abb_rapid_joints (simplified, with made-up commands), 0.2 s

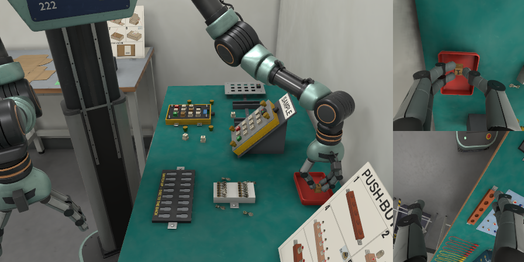R joints 14 -7 101 -7 -114 -91, 476 -203 202, 0 0 -100, 0 100 0, 126, tips 0 -75 146, 12 74 147, -12 74 147. L joints 22 26 53 24 -78 47, 495 469 54, 0 0 -100, -47 -88 0, 11, tips 0 15 145, 12 -13 146, -12 -13 146. Torso joints 889. Base. Camera 983 -109 679, -77 35 -54, 44 90 -4
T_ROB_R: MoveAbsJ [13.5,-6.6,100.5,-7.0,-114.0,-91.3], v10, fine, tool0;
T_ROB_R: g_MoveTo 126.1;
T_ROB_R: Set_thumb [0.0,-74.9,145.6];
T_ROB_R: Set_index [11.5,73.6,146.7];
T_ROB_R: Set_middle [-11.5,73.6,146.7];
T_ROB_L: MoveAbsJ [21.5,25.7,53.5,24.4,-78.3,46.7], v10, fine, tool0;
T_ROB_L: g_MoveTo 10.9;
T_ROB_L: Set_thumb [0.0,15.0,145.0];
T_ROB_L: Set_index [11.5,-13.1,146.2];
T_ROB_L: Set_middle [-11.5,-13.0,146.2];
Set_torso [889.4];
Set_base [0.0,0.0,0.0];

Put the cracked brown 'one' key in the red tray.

T_ROB_R: MoveAbsJ [13.5,-6.6,100.6,-7.0,-114.0,-91.3], v10, fine, tool0;
T_ROB_L: MoveAbsJ [22.9,24.5,48.4,23.2,-74.2,45.1], v150, fine, tool0;
T_ROB_L: g_MoveTo 0.0;
T_ROB_L: Set_thumb [0.0,12.3,144.0];
T_ROB_L: Set_index [11.5,-11.4,145.6];
T_ROB_L: Set_middle [-11.5,-12.1,145.6];
